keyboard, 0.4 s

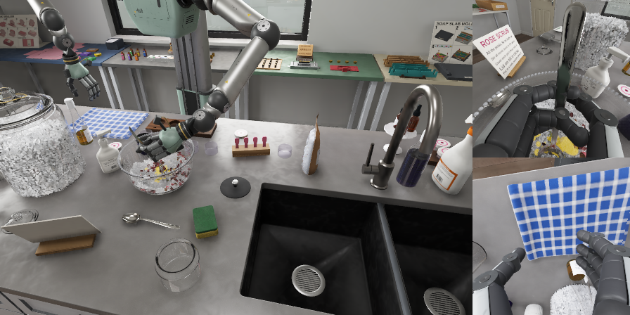R -706 540 1182, 0 100 0, 97 0 -26, 78, tips 0 -50 145, 23 46 147, 0 46 147, -23 47 147. L -326 545 723, -89 37 -27, -28 0 96, 0, tips 0 29 143, 23 23 117, 0 24 83, -23 25 112. Base. Camera 1597, -2 62 79, 100 3 0

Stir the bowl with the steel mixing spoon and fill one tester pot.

L> a30 r6 w72 e10 j4
